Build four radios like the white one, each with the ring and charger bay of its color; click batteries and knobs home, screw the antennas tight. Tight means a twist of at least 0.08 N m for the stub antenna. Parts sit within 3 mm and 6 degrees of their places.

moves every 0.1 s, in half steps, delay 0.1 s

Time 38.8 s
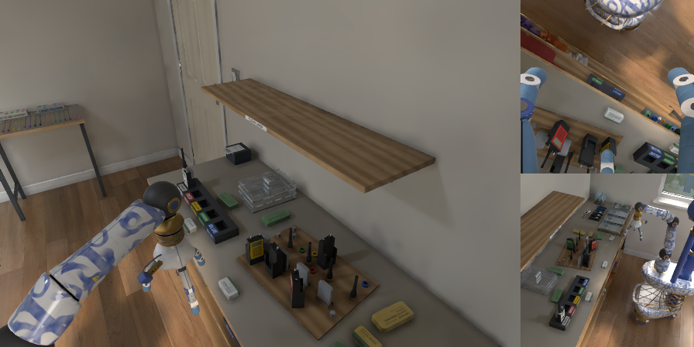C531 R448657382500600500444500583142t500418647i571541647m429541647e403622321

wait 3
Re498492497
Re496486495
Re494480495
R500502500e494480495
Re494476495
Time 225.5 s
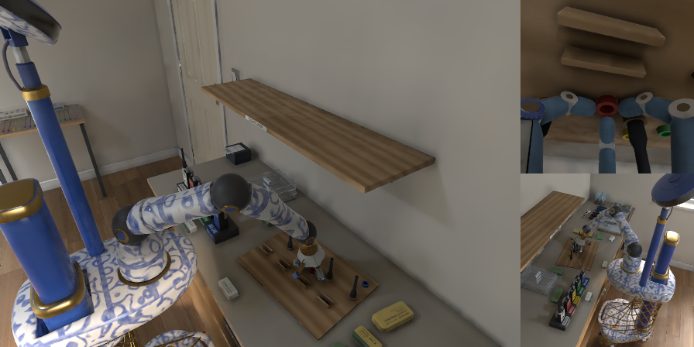C531 R543726458522593528461482590021t500477632i519511633m491505633e479611412

Rt500502500i498499499m501500499
Rt500505499i495497498m503499497
Rt500504499i496497498
R500496500m502499499
R500480500500502500500t500503499i496497498
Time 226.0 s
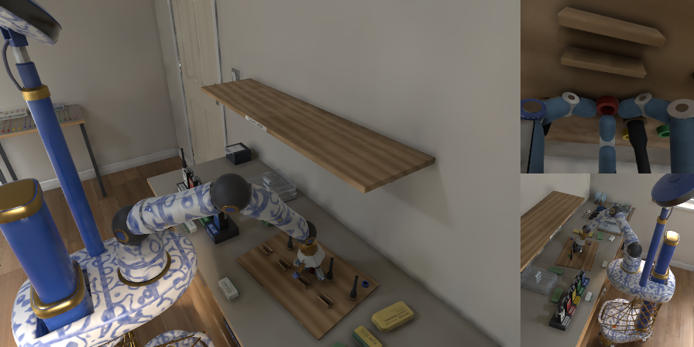C531 R543726458522593528461482590016t500479633i517511633m495503631e479611412

R496462498501508502500t500504498i496496497m502499499
R491448495505522506500i495496497
R485444491507538512500
R478446492511554517500t500504498i495495497m503498498
R468450495511564520500t500505497
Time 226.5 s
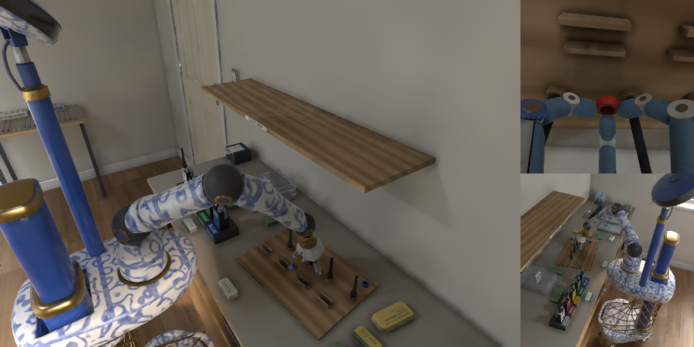C531 R541716457522594527476478595015t500479633i517511633m495503631e474603412

R456452502511568520500i494494496m504498497
R446452512511568520500
R434456527507564518500
R427458543504556515500
R421464561500542510500
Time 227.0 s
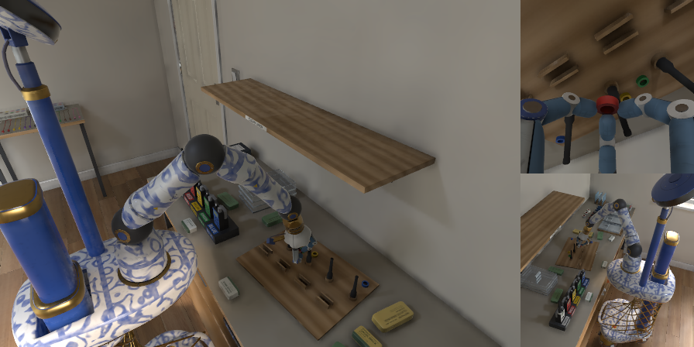C531 R529704459522595523537470588015t500479633i517511633m496503631e463587422

R415468570496532508500
R416472577494524505500
R418476580492518503500
R420478582492512503500
R420480582493510501500
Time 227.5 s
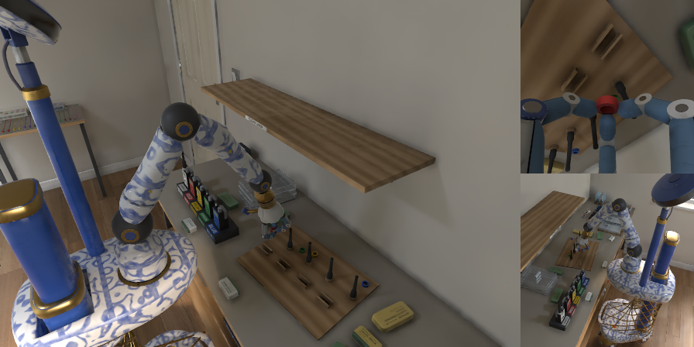C531 R507696477522597514562475574015t500479633i517511633m496503631e446575442

R418482583493510501500
R419482585493508498500
R419482585493506498500
R419482585493506498500
R419482585493506498500
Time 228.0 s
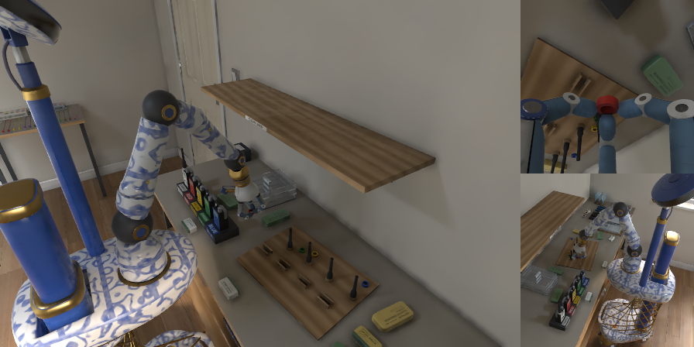C531 R486691498524597506568479570015t500479633i517511633m496503631e430572455

R419484588493506495500t500506497i494493496
R419484585493506495500
R419484585493506495500
R419486585493504495500
R419486585494504492500
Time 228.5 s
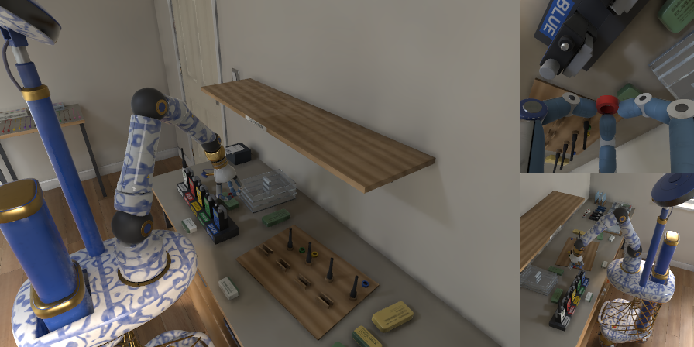C531 R465686520528596498571480568015t500479633i517511633m496503631e420573466

R419486585493504491500
R421486584494504489500m503499498
R421488584494504489500
R420488582494504489500
R418492583493504488500
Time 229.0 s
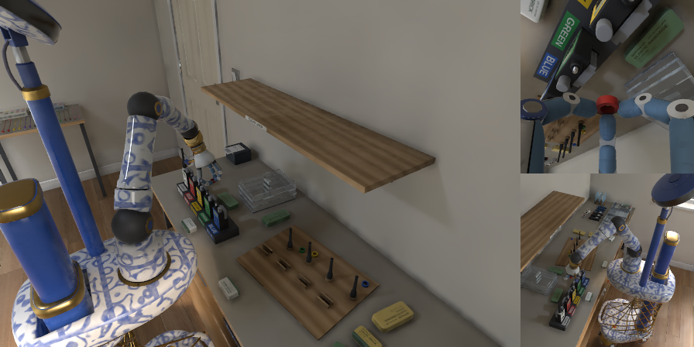C531 R444682542536593491572479566015t500479633i518511633m496503631e410581480

R419496585493502488500
R419500585493502485500
R422506582493502485500
R434518568494502487500
R453526550495502491500
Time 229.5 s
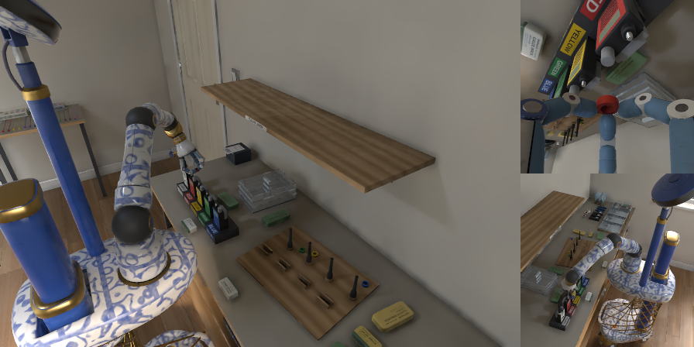C531 R423681564546587483571475566015t500479633i518511633m496503631e398600498

R472532530498500494500
R487532516499500496500t500506496i494492495m502499499
R497520505
R501508502
hold
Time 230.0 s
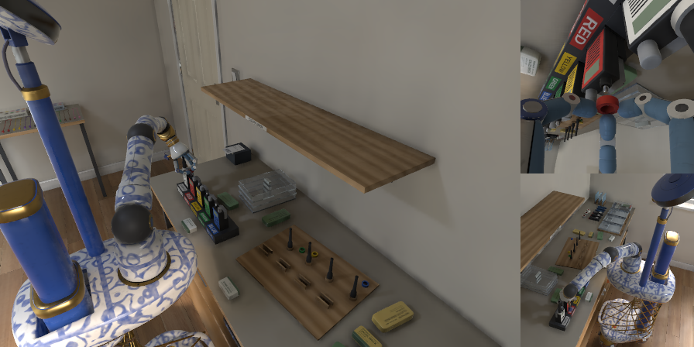C531 R416688571551584480571473565015t500479633i518511633m496503632e393615506

hold
R500506497506500513500
R501514494512500524500
R501516494509500521500
R500516497
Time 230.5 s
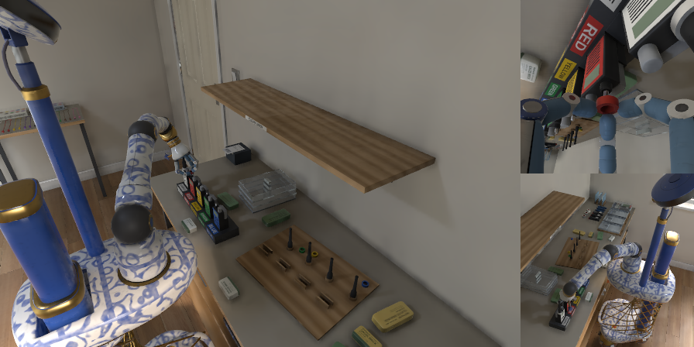C531 R416690571544588483573476565015t500479633i518511633m496503632e396611504

R498516501
R500514500
R500512500
R500510500
R500510500
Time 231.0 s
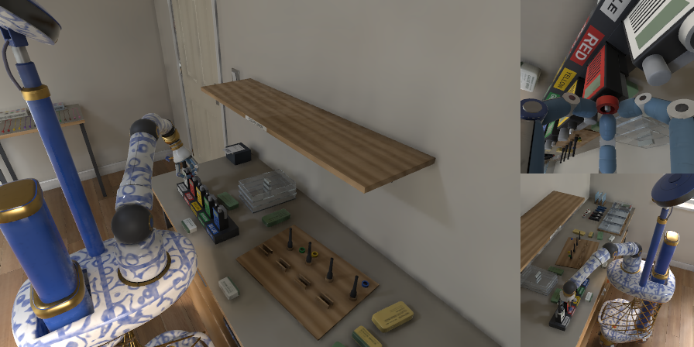C531 R416694571540590485573478564015t500479633i518511633m496503632e397610504

R500508500
R500504500m501500500
hold
hold
Rt500503499i497496498
R500502500502502499500t500499500i499500500m500499500
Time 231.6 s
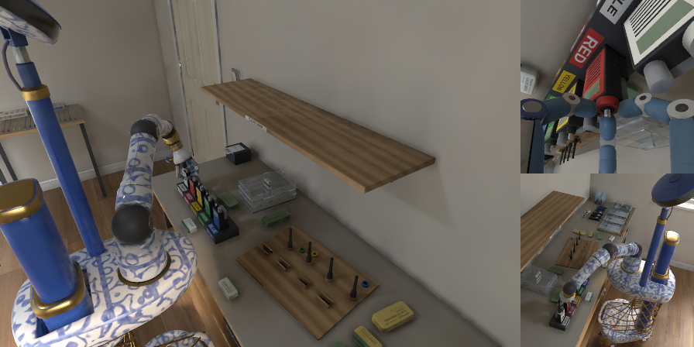C531 R416695571540590485573478564015t500479632i518511633m496503632e397611505

Ri501500500m499500500
R500502500500500500500t500498500i502501500m498501500
Rt500497500i503501500m497502500
R502498499t500496500i503502500m497502500
R502482499t500490501i507504500m488507501
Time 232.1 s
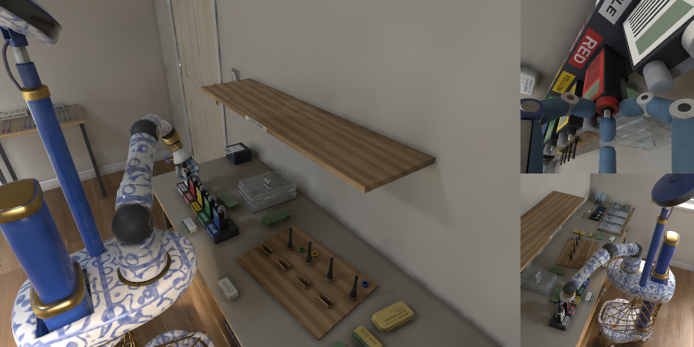C531 R416696571541590485574477564019t500478632i520512633m494504631e397611505

R502464499i505503500m484509501
R505450496500498503500t500497500i503501500
R514448489501498507500t500503500i499499500
R530460476502496512500e539446469
R547474463504492517500e554434459
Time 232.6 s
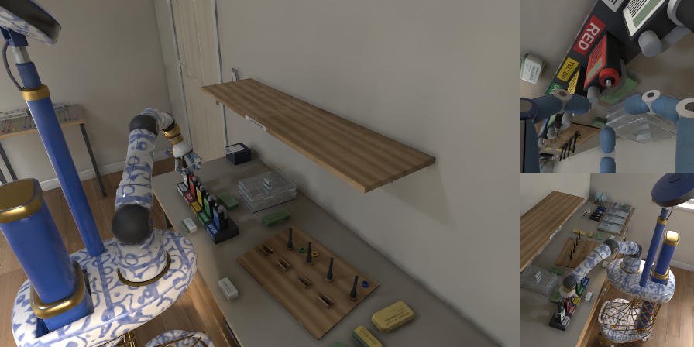C531 R418686570538592486574480565039t500472633i524514633m478513632e398605502

R568490448503488523500m499500500
R584502435504486527500
R592514429503484526500
R591520428503484523500
R589524429503484520500
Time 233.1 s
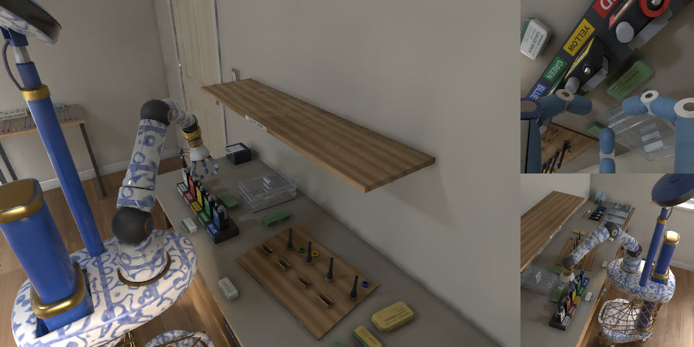C531 R437686554520598493568492573037t500473633i523514633m477513632e415589489

R591524428502484519500
R588526427501484514500
R587528426502486512500
R583530424502488512500
R581530425503490510500
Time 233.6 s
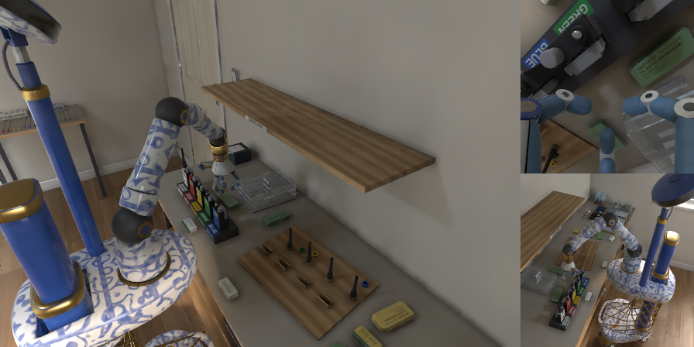C531 R459693536506600497558499582037t500473633i523514633m477513632e431583477

R574532426503494508500
R562532430502498506500
R546526445502500503500
R531518462501502502500
R515508480
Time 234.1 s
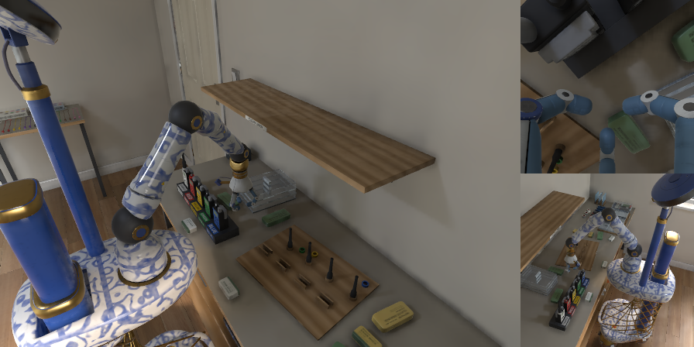C531 R475701519500600500555500584037t500473633i523514633m477513632e443584468

hold
R500500500
hold
B500499500
B499492500
B497480500
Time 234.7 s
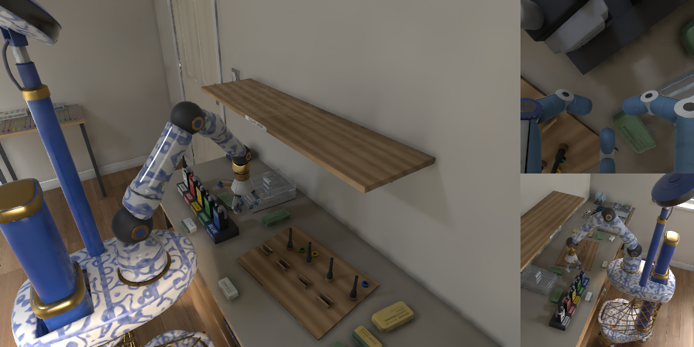C531 R477702517500600500555500583037t500473633i523514633m477513632e445584467

B495468500
B494460500
B494459500
B495465500
B497476500
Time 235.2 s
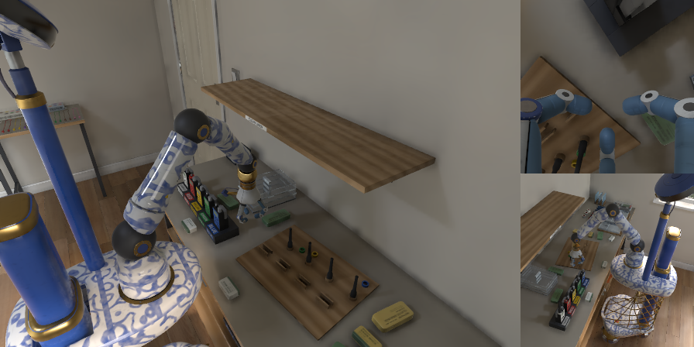C531 R484701500500600500555500583037t500473633i523514633m477513632e451584452

B499488500
B503488500
B507476500
B511461500
B513455500
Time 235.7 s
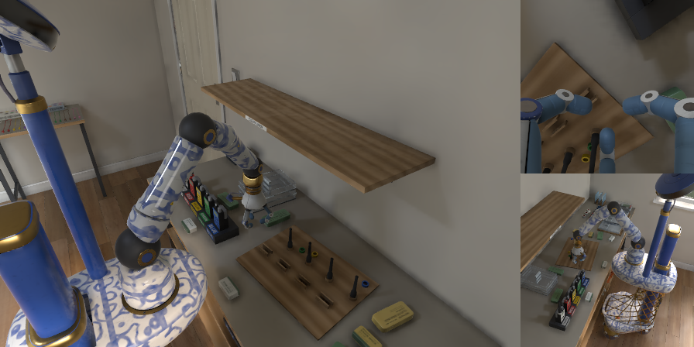C531 R490702492500600500555500583037t500473633i523514633m477513632e457584443

B512458500
B509470500
B504486500
hold
hold
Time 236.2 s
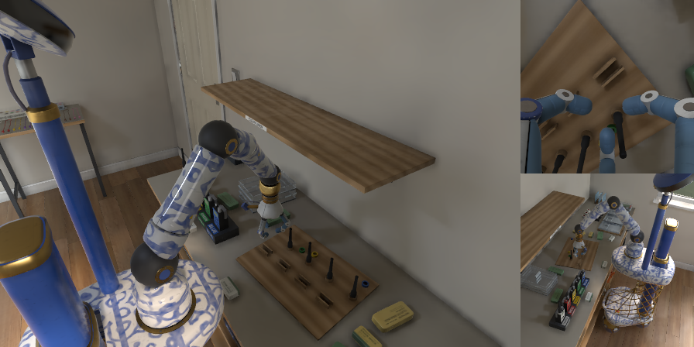C531 R503702481500600500555500583037t500473633i523514633m477513632e471584431

hold
hold
hold
hold
R518496493502492496500i499499500
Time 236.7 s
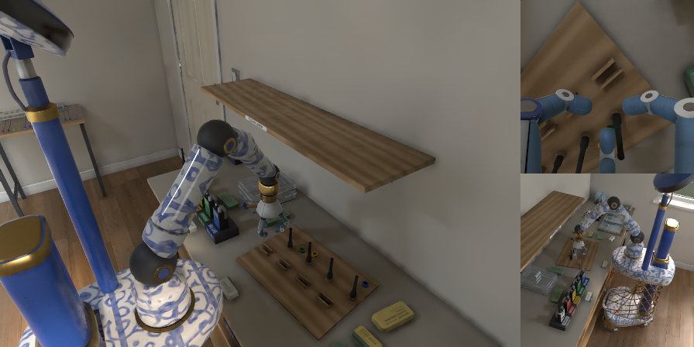C531 R502702481500600500555500583037t500473633i523514633m477513632e470584431

R538490487504484492500t500506497i492495495m508495496
R565484479507474487500t500502500i498498500m502499500
R585478475508466481500t500505498i494496497m506497497
R599478470507460477500t500511495i487492492m513492492
R605480468504458473500t500501500i498499500m501499500
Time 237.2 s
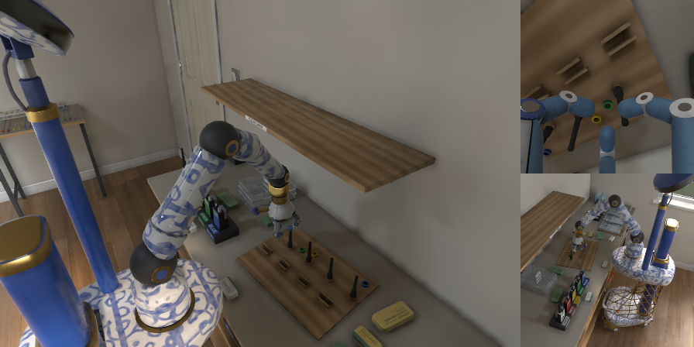C531 R518698477511599506536491593026t500478631i518510631m482511630e473583426

R607486468504458473500t500497502i505503503m496502503
R609494470504460473500m492505506
R610508471504464476500t500497502m495503503
R609520470501468482500
R604534463497470487500
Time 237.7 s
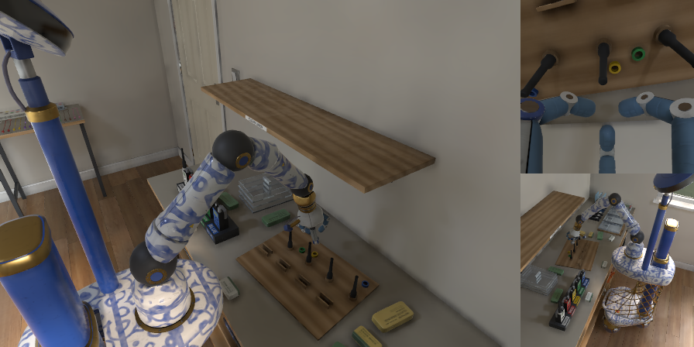C531 R547697469528595516498484599029t500477632i520511632m481511632e481585417

R598544455495472494500
R588552447494480502500
R581556441493490511500
R575552437492504519500
R569542439490518523500
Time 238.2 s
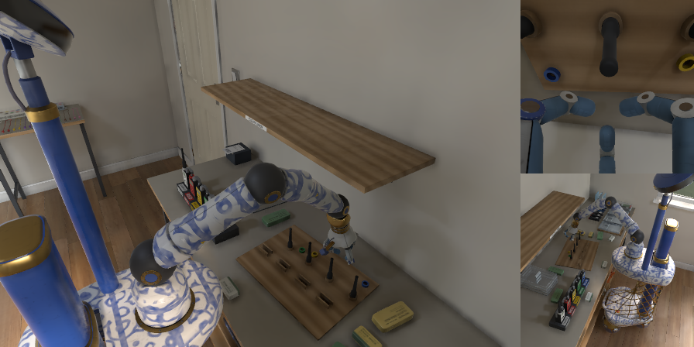C531 R570709456523596516481489597030t500477633i520511632m480511632e499601408

R559532445488532527500
R547526453488544527500
R531522462489546522500
R520520471491542515500
R512522483493530508500
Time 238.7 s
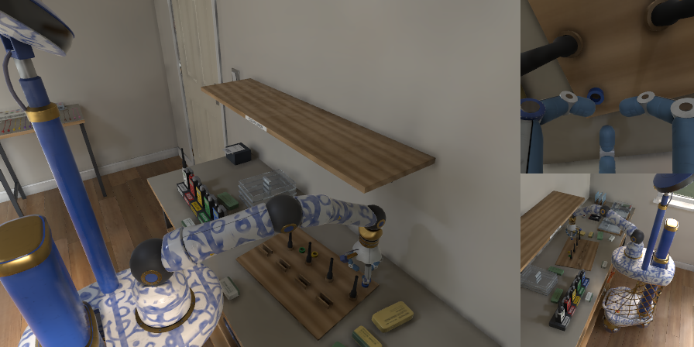C531 R582717443503600503515497599030t500477633i520511632m480511632e510625409

R507526489495518504500
R503518495498508501500
hold
hold
hold
R502512499
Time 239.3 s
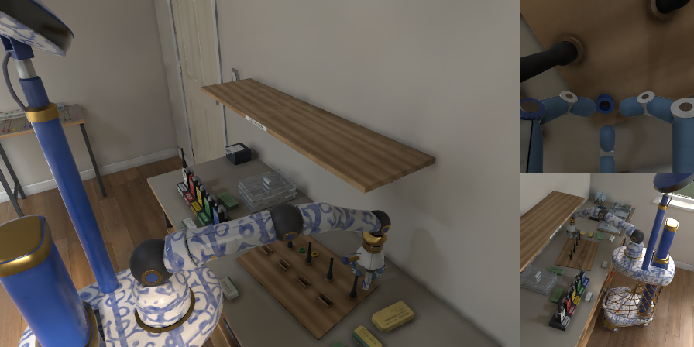C531 R583721441500600501527499596030t500477633i520511632m480511632e512634412

R503524498
R503530498
R502526499
R500516500
hold
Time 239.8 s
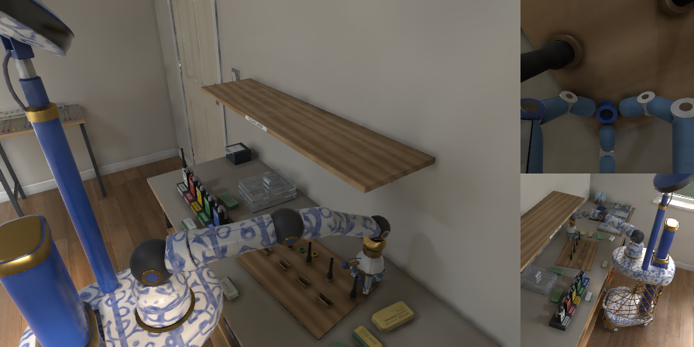C531 R584726440500600501527500596030t500477633i520511632m480511632e512638412

R500500500
hold
Rt500504500i498499500m502499500
Rt500506500i496498500m504498500
hold
Rt500504500i496498500m504498500
Rt500503500i496498500m504498500
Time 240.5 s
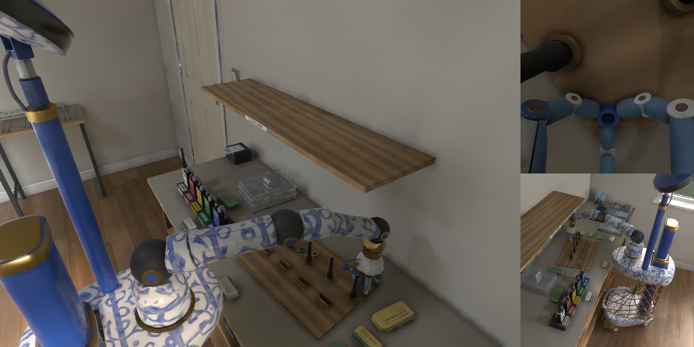C531 R584727440500600500527500596022t500482633i517510632m483510633e512638412

Rt500499499i499499499m501499499
R500500500498502501500t500501498i496498497m504498497
Rt500503497i494497496m506496496
R500496500500500500500
R498482501502498499500t500504498
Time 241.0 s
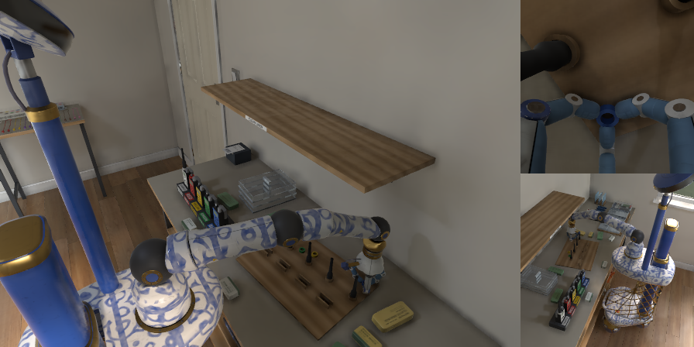C531 R584727441500600500527500596020t500482632i516509632m485509632e512639413

R498464504500494497500
R494454512503482495500
R486454521505470491500
R474458531508458484500i495497497
R460460540509450480500
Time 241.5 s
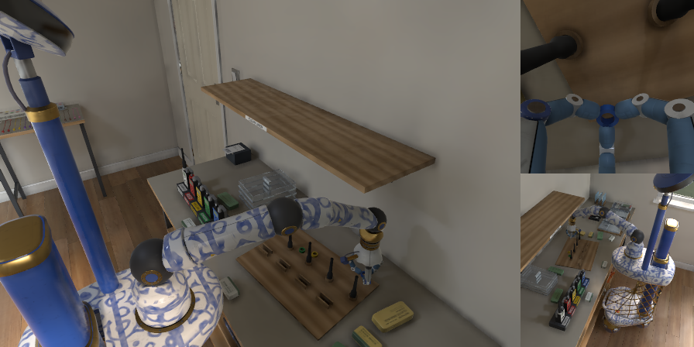C531 R582718444505600503512496599019t500483632i516509632m485508632e511628411

R442458543508446475500
R428454545509446473500
R414448543504446473500
R406444539498446478500
R402446537494452487500
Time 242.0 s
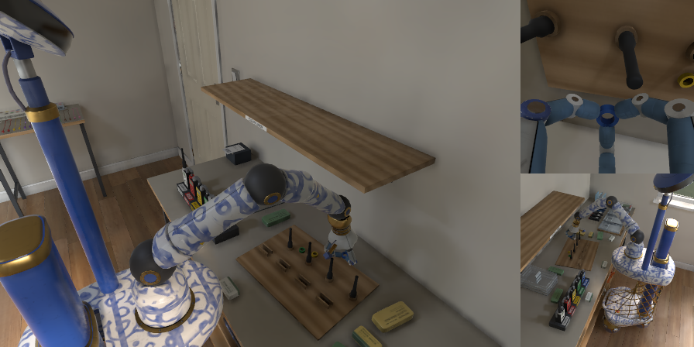C531 R565705455524596516462494592019t500483632i516508632m485508632e499601406

R401448536492460493500
R401456536492474499500
R399462540495488504500
R398470545496500508500
R398476548496510511500
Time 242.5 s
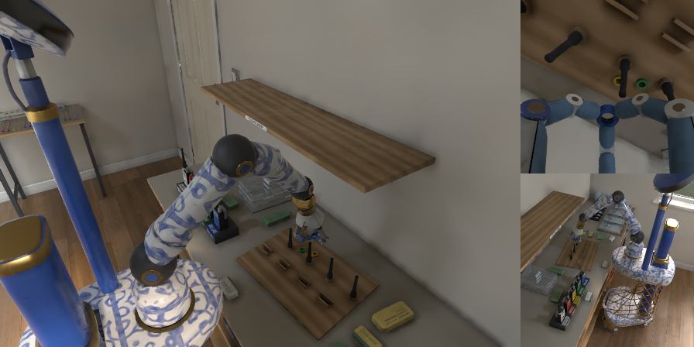C531 R539693465525595517440501580019t500483632i516508632m485508632e483583407

R397480551496516514500
R397480551497518515500e465484523
R397482551497522515500
R400484551497522512500
R400484554497524512500
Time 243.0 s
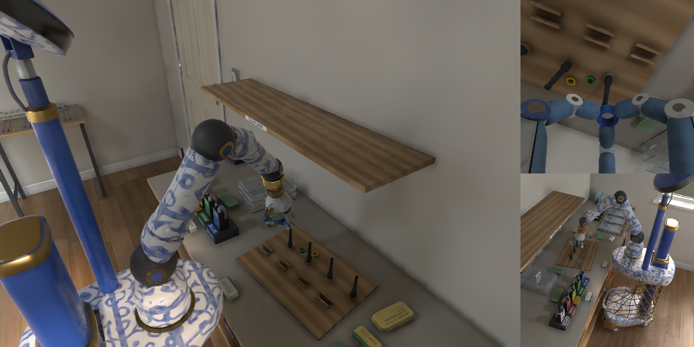C531 R512688478517598511453498588019t500483632i516508632m485508632e471577415

R400484554497526512500
R399486553497526512500
R397488554497526512500
R399488553499526511500
R400488554497526510500
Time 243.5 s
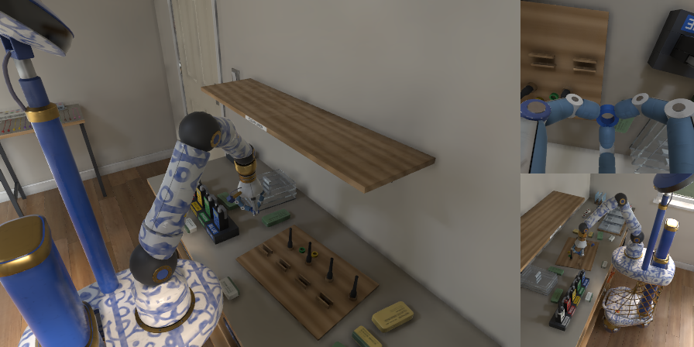C531 R485684492509599506475496597019t500483632i516508632m485508632e462576423

R400490554497526510500
R400494554496526508500
R399500553496526508500
R405508550496524508500
R423518541498520507500
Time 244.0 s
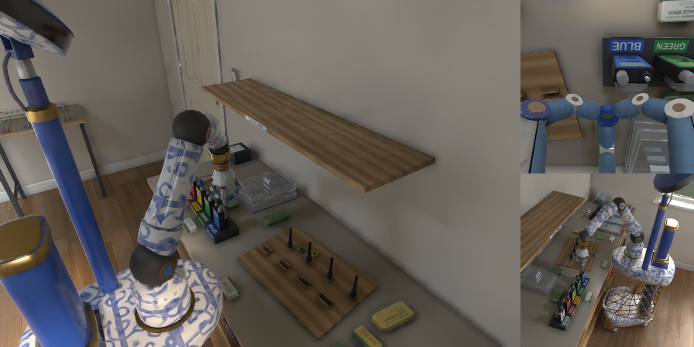C531 R459683506503600501499499600019t500483632i516508632m485508632e455578434

R442526531499516506500
R465532517500510503500
R483532508
R494520502
hold
